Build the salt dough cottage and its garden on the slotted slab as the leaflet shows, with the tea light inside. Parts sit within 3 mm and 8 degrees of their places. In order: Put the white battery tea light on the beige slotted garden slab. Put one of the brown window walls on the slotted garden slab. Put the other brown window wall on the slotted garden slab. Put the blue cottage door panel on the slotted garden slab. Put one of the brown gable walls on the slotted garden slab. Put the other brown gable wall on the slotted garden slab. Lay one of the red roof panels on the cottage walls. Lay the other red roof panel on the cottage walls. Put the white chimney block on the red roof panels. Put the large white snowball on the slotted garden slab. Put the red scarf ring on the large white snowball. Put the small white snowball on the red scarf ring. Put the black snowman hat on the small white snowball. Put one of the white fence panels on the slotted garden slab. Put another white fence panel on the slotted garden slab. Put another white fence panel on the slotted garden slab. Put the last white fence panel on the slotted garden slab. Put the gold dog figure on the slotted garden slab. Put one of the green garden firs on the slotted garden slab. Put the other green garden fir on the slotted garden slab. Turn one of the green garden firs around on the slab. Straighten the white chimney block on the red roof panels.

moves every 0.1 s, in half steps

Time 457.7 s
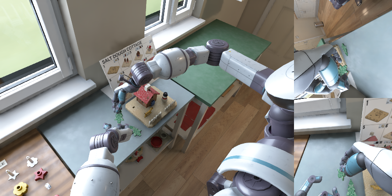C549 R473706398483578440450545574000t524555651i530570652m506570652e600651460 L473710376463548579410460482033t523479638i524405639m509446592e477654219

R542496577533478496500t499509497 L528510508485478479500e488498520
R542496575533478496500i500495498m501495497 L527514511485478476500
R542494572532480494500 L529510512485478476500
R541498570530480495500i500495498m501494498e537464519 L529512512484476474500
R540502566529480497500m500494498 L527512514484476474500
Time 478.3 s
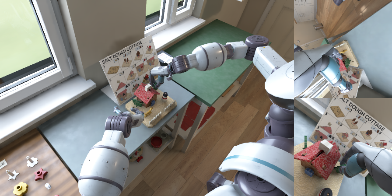C549 R525717457497600500421498561002t524549652i530572653m506569651e659649473 L485699391466540585412454487082t524501653i526378654m506419644e471656232

Lt498507499i503496500m500471503
Lt499502499m500488499
hold
R500504497502500499500t500510497i500493498m500497499 L500500503498502501500t499498501i500506501m500503500
R499500496504502499500t500501500i500499500m500499500 L501500507494506502500t499494501i500508500m500510500
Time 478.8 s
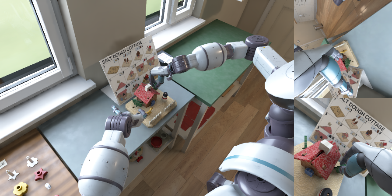C549 R525717457497600500421497561002t524548652i530572654m506569651e659649473 L485699391466541585412454487119t522513652i530374655m506371654e471656232

R498500494504502502500t500499500i500501500m500501500 L500502516488512505500t500491501i500510500m500512500
L500502521481520505500t500489501m500511500
Rt500500499i500501500m500501500 L502500527478524508500t500489500i500506499m500511500e476496567
Rt500499500i500501500m500501500 L503500529475526508500t500489500i500508500m500511500
Rt500496500i500504500m500504500 L505500530474526509500t500489500i500510500m500511500
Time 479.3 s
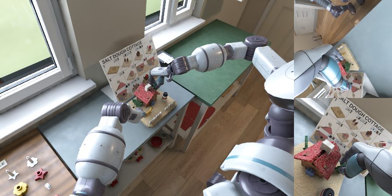C549 R524717456496600502422496562006t524546653i530575654m506571651e658650473 L486699396478552583415448510088t521497653i530387655m506390654e466656245

Rt500496500i500504500m500504500 L506500529474526509500t500489500i500511500m500511500
R500496500t500496500m500504501 L505500530474526509500t500489500i500511500m500511500
R500488500t499495500m500504502 L505500530474526509500t500489500i500511500m500511500
R500476500t498495500m500503502 L505500530474526509500t500489500i500511500m500511500
R500462500m500502502 L505502530475526511500t500490500i500511500m500511500
